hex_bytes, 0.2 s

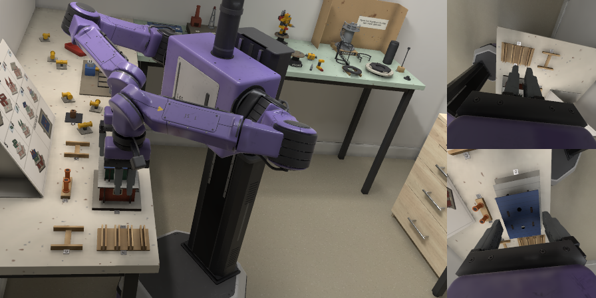R -140 724 1071, 0 100 0, 98 0 20, 84. L -98 680 860, 0 100 0, -98 0 -20, 15. Base. Camera 863, 10 53 84, 98 -19 0

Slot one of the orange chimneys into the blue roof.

7DD72F7E580080080088E800800800800800800D68800800800
